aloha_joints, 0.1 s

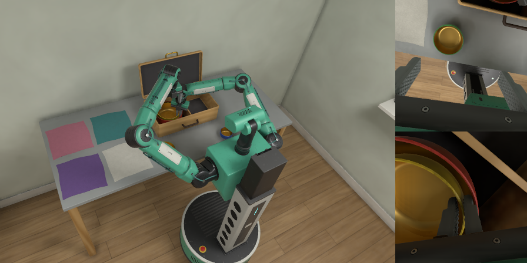R joints 116 4 -112 80 -61 75 -68, 598 75 885, 2 3 -100, -71 -71 -4, 9. L joints 156 40 -118 98 139 -103 51, 447 227 1175, 0 0 -100, 0 -100 0, 110. Torso joints 442. Base. Camera -589 790 2293, 53 -40 -75, -50 -86 11
[2.718, 0.705, -2.060, 1.715, 2.424, -1.796, 0.893, 1.00, 2.018, 0.074, -1.952, 1.395, -1.065, 1.303, -1.180, 0.08, 0.442, 0.000, 0.000, 0.000]

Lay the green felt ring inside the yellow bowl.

[2.718, 0.705, -2.060, 1.715, 2.424, -1.797, 0.893, 1.00, 2.020, 0.075, -1.950, 1.393, -1.063, 1.307, -1.182, 0.09, 0.442, 0.000, 0.000, 0.000]
